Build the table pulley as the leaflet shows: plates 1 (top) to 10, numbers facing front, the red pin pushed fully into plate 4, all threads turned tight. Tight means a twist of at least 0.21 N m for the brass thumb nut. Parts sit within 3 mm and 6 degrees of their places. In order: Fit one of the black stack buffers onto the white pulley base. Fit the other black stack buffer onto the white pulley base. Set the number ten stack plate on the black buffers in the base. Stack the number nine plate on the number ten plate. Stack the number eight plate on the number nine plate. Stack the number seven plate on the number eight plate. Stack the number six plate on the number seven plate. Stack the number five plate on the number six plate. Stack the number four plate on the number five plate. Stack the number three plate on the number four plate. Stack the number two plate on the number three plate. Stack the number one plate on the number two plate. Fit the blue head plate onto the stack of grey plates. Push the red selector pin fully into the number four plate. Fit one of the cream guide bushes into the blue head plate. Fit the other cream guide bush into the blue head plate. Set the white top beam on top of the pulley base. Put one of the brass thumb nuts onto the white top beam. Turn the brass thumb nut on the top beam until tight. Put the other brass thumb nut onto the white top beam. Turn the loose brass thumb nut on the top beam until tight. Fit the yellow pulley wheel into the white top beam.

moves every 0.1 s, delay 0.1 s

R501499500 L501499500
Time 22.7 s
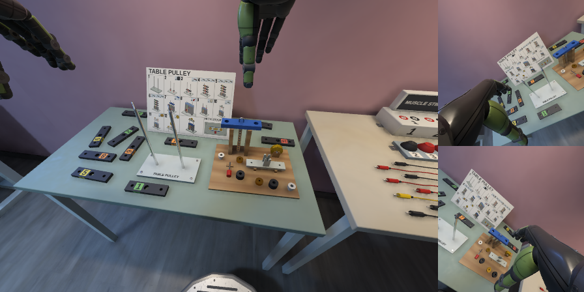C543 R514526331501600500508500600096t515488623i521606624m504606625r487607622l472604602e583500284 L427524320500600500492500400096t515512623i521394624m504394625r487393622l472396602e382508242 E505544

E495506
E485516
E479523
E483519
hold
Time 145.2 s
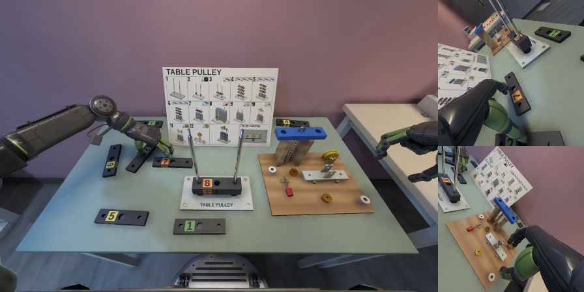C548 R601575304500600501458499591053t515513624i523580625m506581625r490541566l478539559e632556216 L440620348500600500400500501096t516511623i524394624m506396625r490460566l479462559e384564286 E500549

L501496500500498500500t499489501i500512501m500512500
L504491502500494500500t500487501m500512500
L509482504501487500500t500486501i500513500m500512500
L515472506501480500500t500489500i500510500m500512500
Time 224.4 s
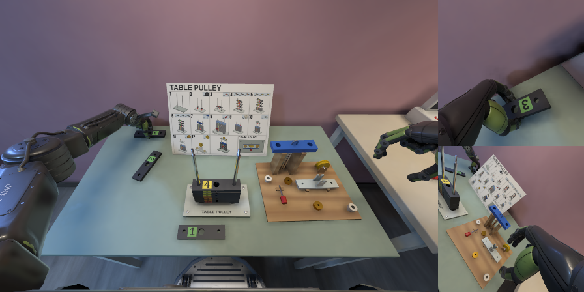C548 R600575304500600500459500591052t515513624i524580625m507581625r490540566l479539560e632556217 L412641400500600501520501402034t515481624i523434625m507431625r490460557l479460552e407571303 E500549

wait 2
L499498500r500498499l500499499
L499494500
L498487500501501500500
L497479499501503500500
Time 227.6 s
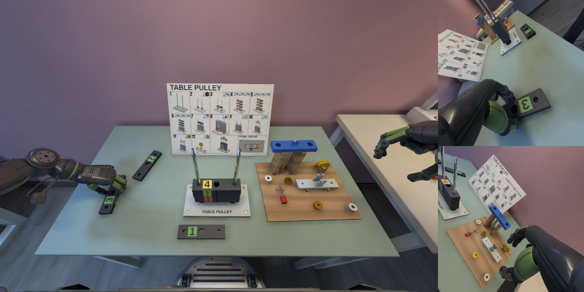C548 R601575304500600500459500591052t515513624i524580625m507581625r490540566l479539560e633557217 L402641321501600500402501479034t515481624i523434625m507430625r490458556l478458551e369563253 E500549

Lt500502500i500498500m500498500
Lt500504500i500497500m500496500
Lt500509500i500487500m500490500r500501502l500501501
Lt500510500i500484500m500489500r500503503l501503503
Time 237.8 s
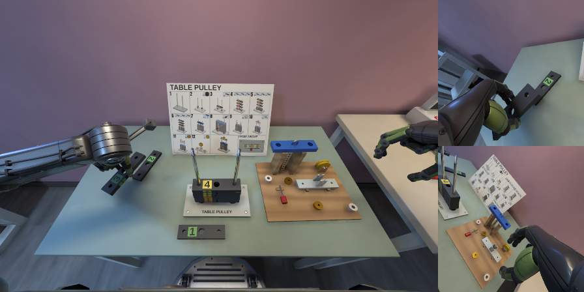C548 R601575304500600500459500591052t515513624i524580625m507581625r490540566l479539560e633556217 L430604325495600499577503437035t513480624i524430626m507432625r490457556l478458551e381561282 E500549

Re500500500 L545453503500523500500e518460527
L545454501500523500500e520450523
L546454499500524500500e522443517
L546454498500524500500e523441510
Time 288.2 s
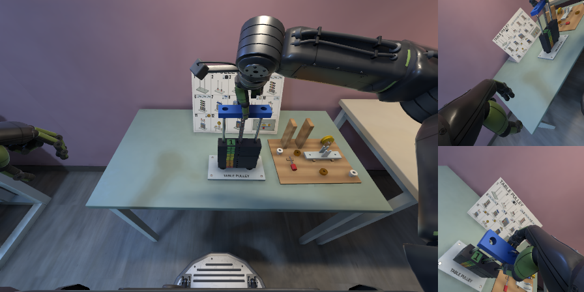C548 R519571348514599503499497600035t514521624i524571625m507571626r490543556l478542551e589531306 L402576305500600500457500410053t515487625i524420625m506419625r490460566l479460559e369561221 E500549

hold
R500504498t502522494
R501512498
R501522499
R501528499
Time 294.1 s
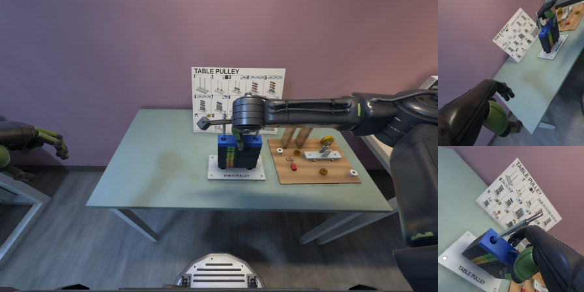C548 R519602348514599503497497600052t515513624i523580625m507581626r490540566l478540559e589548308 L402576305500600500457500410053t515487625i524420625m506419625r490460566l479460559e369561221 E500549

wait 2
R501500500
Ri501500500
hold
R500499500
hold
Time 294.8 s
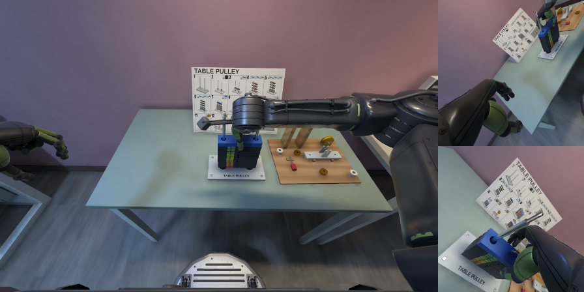C548 R519602348514599503497497600052t515513624i524580625m507581626r490540566l478539559e589548309 L402576305500600500457500410053t515487625i524420625m506419625r490460566l479460559e369561221 E500549

R501498499
R501491499500500501500
R500482497501500502500
R499471489501500503500e506483496
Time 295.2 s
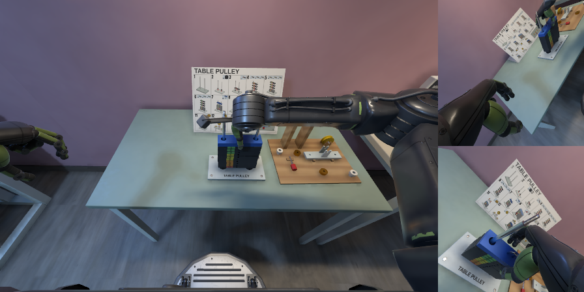C548 R519600348514599503497497600052t515513624i524580625m507581626r490540566l478539559e589547308 L402576305500600500457500410053t515487625i524420625m506419625r490460566l479460559e369561221 E500549

R499465478500500504500
R499468465
R499476457
R499485463
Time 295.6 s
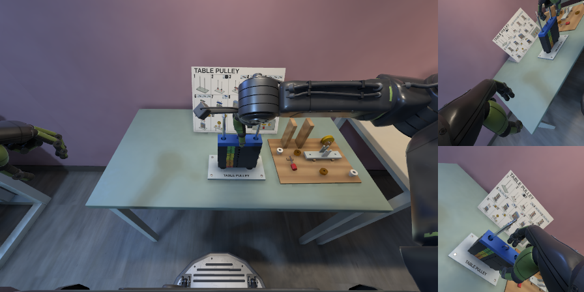C548 R517585335509599504497496600052t515513624i524580625m507580626r490540566l478539559e592538306 L402575305500600500457500410053t515487625i524420625m506419625r490460566l479460559e369561221 E500549

R500491476
R500496489
hold
R501500499
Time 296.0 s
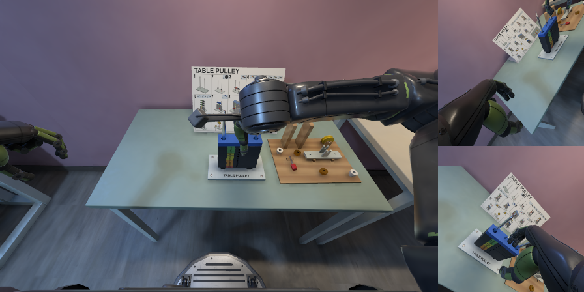C548 R517583328510599504497496600052t515513624i524580625m507580626r490540566l478539559e591537306 L402575305500600500457500410053t515487625i524420625m506419625r490460566l479460559e369561221 E500549

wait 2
R501499500t500497501i499504501m499495498
Rt500490501i497512501m498479488
Rt500481500i495517500m499466469
Rt500480499i494520498m500470460
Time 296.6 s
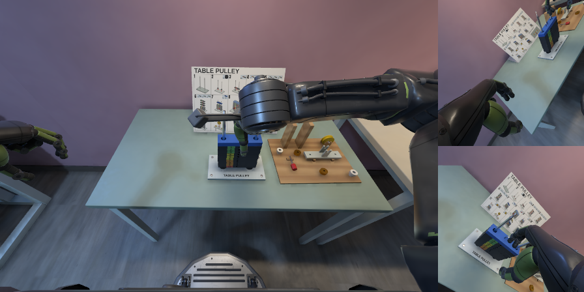C548 R517583328510599504497497600054t515510625i523585626m506573622r490540566l478539559e591537306 L402575305500600500457500410053t515487625i524420625m506419625r490460566l479460559e369561221 E500549

Rt500484498i494514498m501484466
hold
Rm501498492
Rm500500495
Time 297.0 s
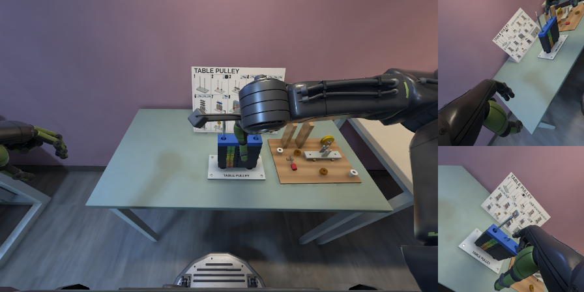C548 R517583328510599504497497600070t515489623i516604624m506543579r490540566l478539559e591537306 L402575305500600500457500410053t515487625i524420625m506419625r490460566l479460559e369561221 E500549

Rm500501496
hold
hold
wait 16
R505494501500496499500t500506501i500497501
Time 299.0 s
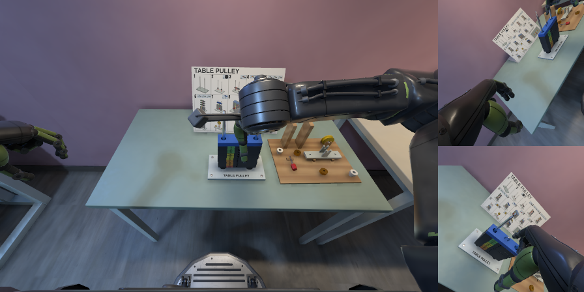C548 R517583328510599504497497600071t515488623i516603625m506544575r490540566l478539559e591537306 L402575305500600500457500410053t515487625i524420625m506419625r490460566l479460559e369561221 E500549

R511487503501491498500t500516501i500488501
R521476507502485495500
R529467510502479492500t500512500i500489500e534488476
R533464514503475491500t500512500i500491499e537490471
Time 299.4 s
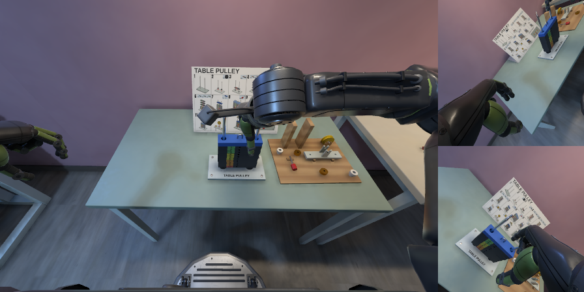C548 R523576331515599507480496598050t515503624i516592626m506544575r490540566l478539559e601534299 L402575305500600500457500410053t515487625i524420625m506419625r490460566l479460559e370561221 E500549

R534467517504473492500t500514500i500489500e536496469
R534474519504473493500t500513500i500489500e533506471
R534480521505472493500t500511500i500488500e529511473
R536491521505472494500t500509500i500488500
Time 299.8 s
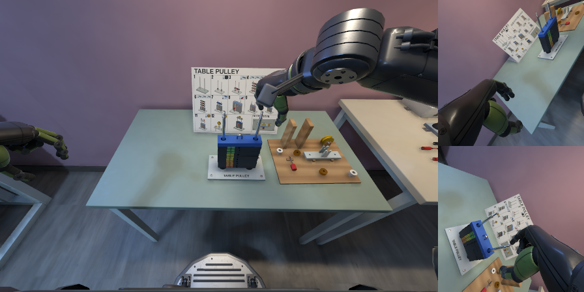C548 R536564338520596518448495585032t515516624i516581626m506544575r490540566l478539559e612534290 L402576305500600500457500410053t515487625i524420625m506419625r490460566l479460559e369561221 E500549

R539498520506472495500t500499500i500497500
R541504519506472495500t500508498i500490498m500500498r500500498l501500499
R541510517507472496500t500499500i500498500m500499500r499500500l501500500
R538520513507474496500t500509498i500490498m500500498r500500499l500500499
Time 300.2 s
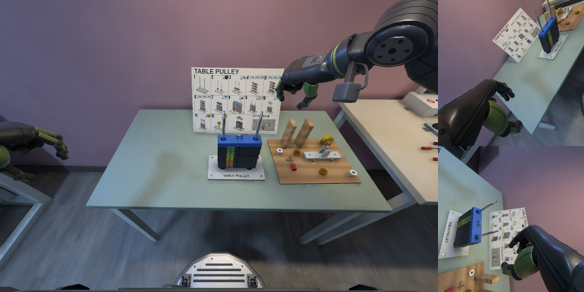C548 R554563348516592535414495552017t515524624i516569625m506544574r490540565l479539559e625544275 L402576305500600500457500410053t515487625i524420625m506419625r490460566l479460559e369561221 E500549

R534531508507477496500t500500501i499501501m500500501r500500501l500500501
R530543503507479497500t500505499i500494499m500501500r501500500
R527553499507482498500t500497501i500502501m500500501r500500501
R524558496507484499500t500499500i500502500m500500501
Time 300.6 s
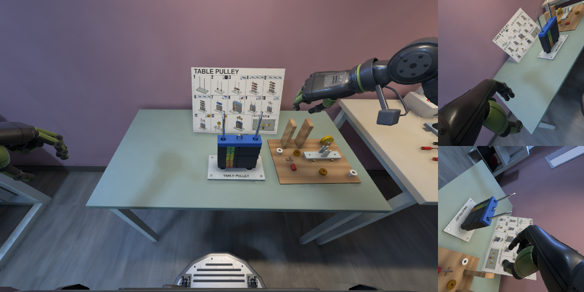C548 R567579351505588547402495520012t515527624i516565625m506544574r490540566l479539559e630553264 L402576305500600500457500410053t515487625i524420625m506419625r490460566l479460559e369561221 E500549

R521560494508486499500t500498501
R517560493508490499500
R513560491508492499500
R511560491507493499500e502509490
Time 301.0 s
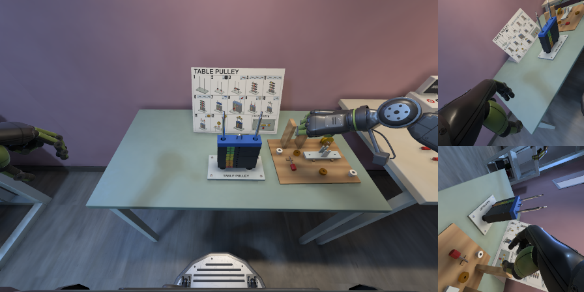C548 R574602350497583556400494503015t515525624i516568625m506544574r490540566l479539560e632557257 L402576305500600500457500410053t515487625i524420625m506419625r490460566l479460559e369561221 E500549

R511557492507495500500e500509496
R508549494505496500500
R505539496503497499500
R502525499
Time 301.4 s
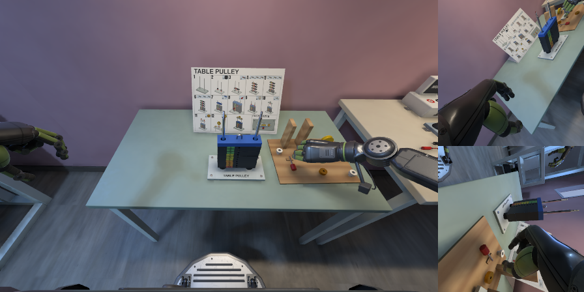C548 R579628346492577563400494494015t515525624i516568625m506544574r490540566l479539560e632563255 L402576305500600500457500410053t515487625i524420625m506419625r490460566l479460559e369561221 E500549

R500513500501500500500
R499505500
hold
hold
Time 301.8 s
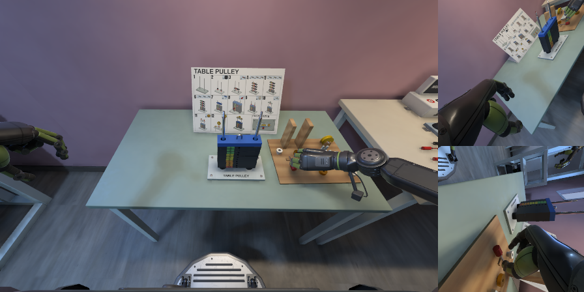C548 R579633346492576564400495494015t515525624i516568625m506544574r490540566l479539560e632565256 L402576305500600500457500410053t515487625i524420625m506419625r490460566l479460559e369561221 E500549

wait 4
R499500501
hold
hold
hold
R499503499
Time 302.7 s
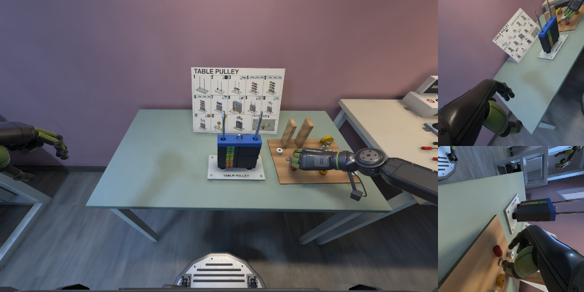C548 R579634346492576564400495494015t515525624i516568625m506544574r490540566l479539560e632565256 L402576305500600500457500410053t515487625i524420625m506419625r490460566l479460559e369561221 E500549

R498507499500499500500
R498512499
R498515499500499500500t500506500i500496500
R499513499
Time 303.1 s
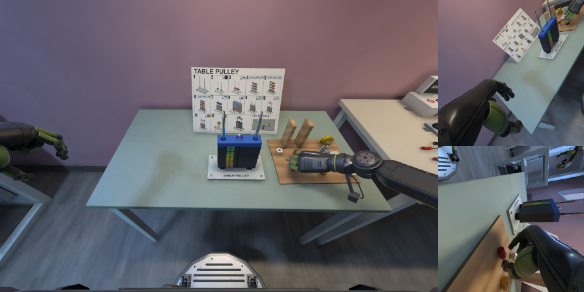C548 R578637346491576564400495493015t515525624i516568625m506544574r490540566l479539560e631567257 L402576305500600500457500410053t515487625i524420625m506419625r490460566l479460559e369561221 E500549

R500508500t500506500
Rt500505500i500496500
Rt500504500i500496500
Rt500505500i500496500
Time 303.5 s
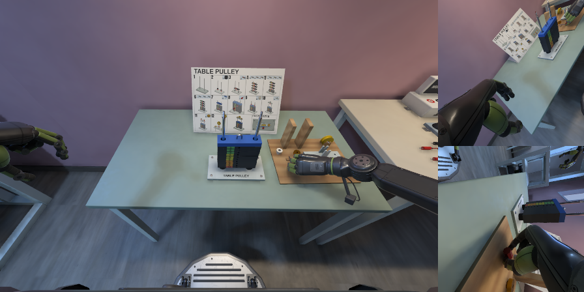C548 R578641346491576564400495493006t515532625i516564626m506544574r490540566l479539560e631569258 L402576305500600500457500410053t515487625i524420625m506419625r490460566l479460559e369561221 E500549

Rt500503499i500497499
Rt501507497i501493497m500500498r500500498l500500498
R500500500t501511496i501489496m500500497r500500497
Ri501490497l501500497
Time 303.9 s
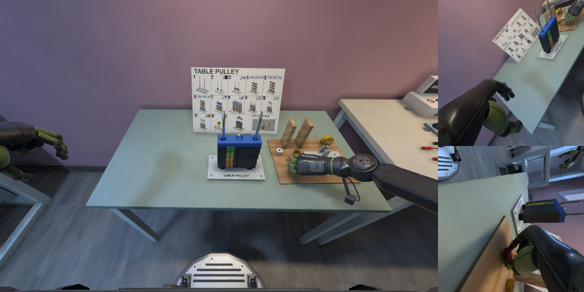C548 R578641345491576564400495493005t515533624i516562625m506544573r490540565l478539558e631569257 L402576305500600500457500410053t515487625i524420625m506419625r490460566l479460559e369561221 E500549

Rm500500497r500500497
R500499500t501511497m500500497r500500497l501501498
R500496500m500500497l501500498
R500491500m500500497r500500497l500500498
R500482500
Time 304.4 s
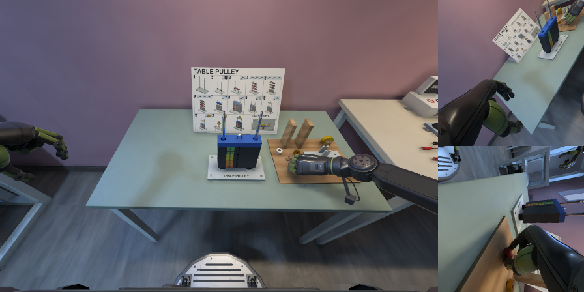C548 R578640345491576564400495493005t515533624i515562625m506544569r490540561l479540555e631568257 L402576305500600500457500410053t515487625i524420625m506419625r490460566l479460559e369561221 E500549

R500473500m500500497r500501497l500500498
R500462500
R500454500m500500497r500501498l500501498
R500451499
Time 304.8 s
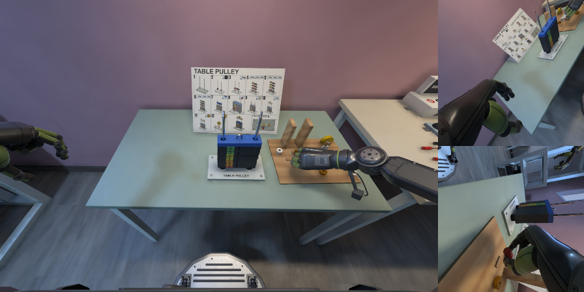C548 R577629346491576564400495493005t515533624i515562625m506544566r490540558l479540553e632564255 L402576305500600500457500410053t515487625i524420625m506419625r490460566l479460559e369561221 E500549

R500455499m500501497r499501498
R500465500
R500479501r500501499l500501499
R500490501
